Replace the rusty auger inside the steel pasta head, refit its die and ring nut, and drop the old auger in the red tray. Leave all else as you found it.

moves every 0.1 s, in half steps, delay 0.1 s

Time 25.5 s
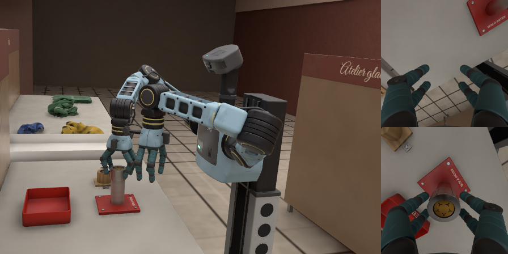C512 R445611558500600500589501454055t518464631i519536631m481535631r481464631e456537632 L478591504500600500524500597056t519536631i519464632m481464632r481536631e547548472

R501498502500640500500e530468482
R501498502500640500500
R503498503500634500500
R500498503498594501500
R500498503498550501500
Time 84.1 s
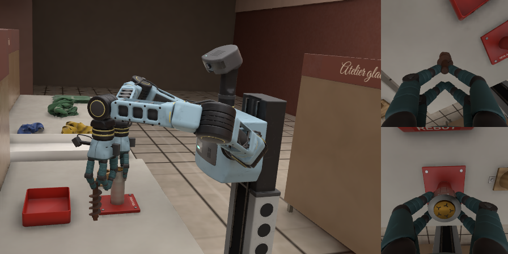C512 R445612558500600500488500599036t519474630i519526630m481527631r481474630e449547634 L445600497500600500524500597008t519512631i519488631m481496630r481507630e521546482

R503496503498634501500 Li499521489
R503496503498636501500 Li499521489
R501496502500636500500e518472490
R501496502500636500500
R501496502500634500500
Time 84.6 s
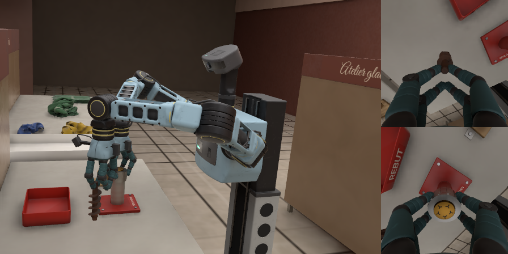C512 R445612558500600500576500565036t519474630i519526630m481527631r481474630e453541633 L445600497500600500524500597008t519512631i519488631m481496630r481507630e521546482

R503498503500634500500
R501498502500634500500
R501496502500636500500
R501496502500636500500e528468484
R501498502500636500500
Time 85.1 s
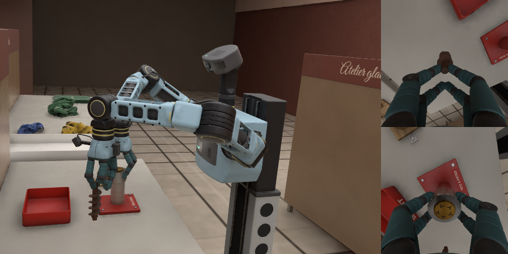C512 R445613558500600500598500481036t519474630i519526630m481527631r481474630e456537632 L445600497500600500524500597008t519512631i519488631m481496630r481507630e521546482

R501496502500636500500
R501496502500634500500
R501498502500634500500
R501498502500634500500
R501496502500612500500
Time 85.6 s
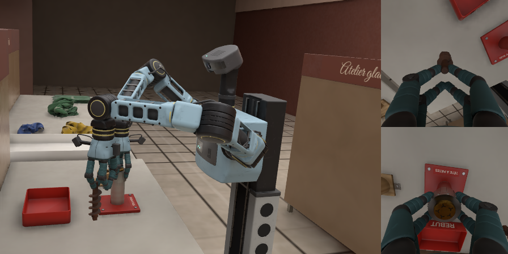C512 R445613558500600500537500407036t519474630i519526630m481527631r481474630e463530628 L445600497500600500524500597008t519512631i519488631m481496630r481507630e521546482

R501496502500570500500
hold
hold
hold
hold
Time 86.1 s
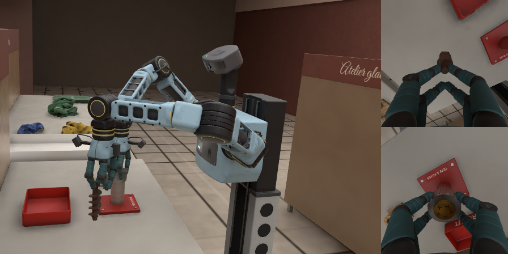C512 R445613558500600500487500401036t519474630i519526630m481527631r481473630e467527626 L445600497500600500524500597008t519512631i519488631m481496630r481507630e521546482

Rt499519494i501469487m501469487r501531487
R501498502t500507498i500489497m500489497r500511497
Rt500499500i500501500m500501500r500499500
Rt500497500i500503500m500503500r500497500
Rt500496500i500505500m500505500r500496500
Rt499493500i500508500m500508500r500494500
Rt499493500m500506500r500493500
